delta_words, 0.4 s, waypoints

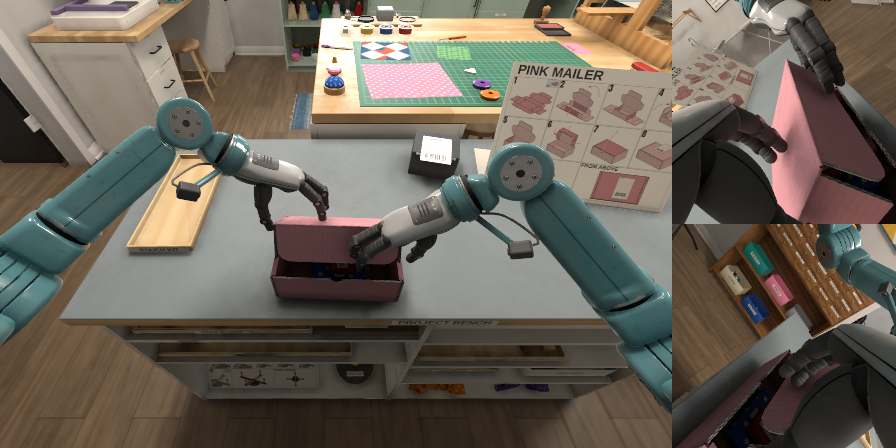R 83 402 287, -21 97 13, -97 -19 -18, 78, tips 15 1 125, 21 93 125, 5 95 125. L -73 391 364, 17 98 -6, -98 16 -14, 79, tips 15 0 125, 21 -95 125, 4 -93 125. Base. Head 0 48. Camera 1330, 0 74 67, 100 0 0

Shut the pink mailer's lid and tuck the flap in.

R down 6 near 2 cw 3 tipright 4 close 1t500500500i500501500m499497500 L down 1 near 2 tipaway 1 cw 2 tipleft 3 close 1t500500500i501503501m500500500 B500501500
